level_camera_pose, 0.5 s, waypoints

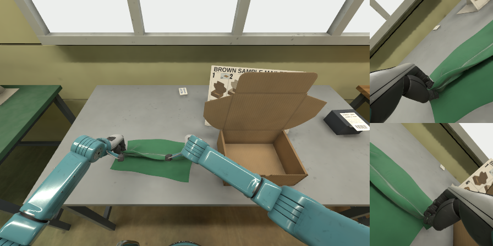R 20 606 366, 0 100 0, 3 0 100, 0, tips 13 34 124, 21 45 124, 4 44 124. L -272 606 367, 0 100 -1, -2 -1 -100, 0, tips 14 -38 125, 22 -50 126, 3 -50 127. Base. Head 0 48. Camera 1466, 0 74 67, 100 0 0
R505652341500600500503500600000t500500500i500500500m500500500 L432652342500600499498499400000t500500500i500500500m500500500 B500500500 E500500

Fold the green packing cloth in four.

R505652342500600500503500600031t502491500i500524501m501525502 L432652342500600499498499400032t501516499i499479500m502480498
